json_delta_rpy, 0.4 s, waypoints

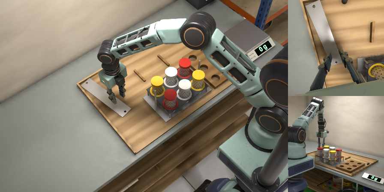R 564 273 65, -1 -1 -100, 10 -99 1, 36. Base. Camera -191 656 1286, 46 -32 -83, -62 -78 -5

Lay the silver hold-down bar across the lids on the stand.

{"arm": {"position": {"x": 60.5, "y": 27.4, "z": -8.9}, "rotation": {"roll": 0.2, "pitch": -0.6, "yaw": 4.6}, "grip": 0.48}, "base": {"forward": -0.2, "left": 0.0, "turn_left": 0.0}}
